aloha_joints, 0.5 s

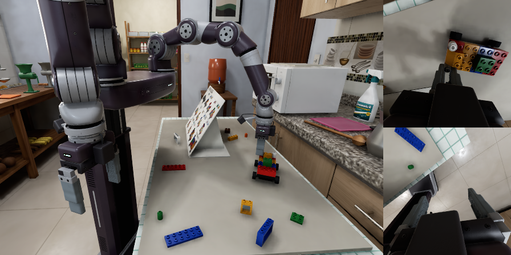R joints 57 33 22 126 -14 -1 -43, 205 -414 985, 1 0 -100, 0 -100 0, 94. L joints -8 69 14 68 0 29 8, 525 125 881, 0 0 -100, -1 -100 0, 15. Torso joints 861. Base. Camera 514 -688 1262, -32 88 -34, 94 34 1
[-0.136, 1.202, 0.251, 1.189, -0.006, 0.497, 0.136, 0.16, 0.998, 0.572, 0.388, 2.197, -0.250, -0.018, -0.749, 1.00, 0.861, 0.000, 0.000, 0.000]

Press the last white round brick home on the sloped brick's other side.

[-0.135, 1.215, 0.252, 1.181, -0.008, 0.496, 0.137, 0.09, 0.994, 0.568, 0.389, 2.196, -0.247, -0.015, -0.748, 1.00, 0.860, 0.000, 0.000, 0.000]
